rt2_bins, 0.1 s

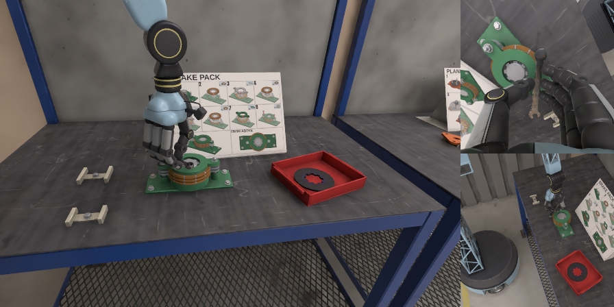R 591 -294 115, 0 0 -100, -68 74 0, 7, tips 0 -16 175, 30 16 178, 0 15 178, -30 14 178. Base. Camera -1 -283 447, 84 -24 -49, -25 -97 4

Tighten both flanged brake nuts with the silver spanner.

0 130 122 128 128 128 142 255 128 128 128 128 128 128 128 128 128 128 128 128 128 128 128
